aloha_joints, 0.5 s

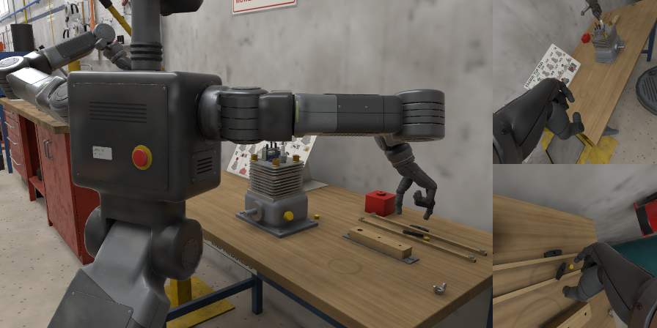R joints 95 69 -107 89 -117 84 -87, 451 -517 831, -22 9 -97, 31 -94 -16, 37, tips 15 11 124, 15 83 125, 6 44 75, -10 40 66, -21 39 60. L joints 138 76 -109 96 125 -83 -37, 412 361 1114, 0 0 -100, -50 87 1, 12, tips 17 -28 106, 17 -67 108, 6 -43 74, -10 -40 66, -21 -39 59. Torso joints 253. Base. Camera -688 -572 1233, 87 42 -24, 43 -90 -1
[2.412, 1.334, -1.908, 1.676, 2.187, -1.448, -0.638, 0.13, 0.017, -0.028, 0.106, 0.017, -0.067, 0.108, 0.006, -0.043, 0.074, -0.010, -0.040, 0.066, -0.021, -0.039, 0.059, 1.655, 1.205, -1.867, 1.553, -2.048, 1.467, -1.524, 0.39, 0.015, 0.011, 0.124, 0.015, 0.083, 0.125, 0.006, 0.044, 0.075, -0.010, 0.040, 0.066, -0.021, 0.039, 0.060, 0.253, 0.000, 0.000, 0.000]

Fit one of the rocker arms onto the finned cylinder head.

[2.412, 1.333, -1.908, 1.676, 2.187, -1.448, -0.638, 0.13, 0.017, -0.028, 0.106, 0.017, -0.066, 0.108, 0.006, -0.043, 0.073, -0.010, -0.041, 0.065, -0.021, -0.040, 0.059, 1.612, 1.197, -1.873, 1.526, -2.057, 1.413, -1.505, 0.39, 0.015, 0.011, 0.124, 0.015, 0.083, 0.125, 0.006, 0.044, 0.075, -0.010, 0.040, 0.067, -0.021, 0.039, 0.060, 0.253, 0.000, 0.000, 0.000]
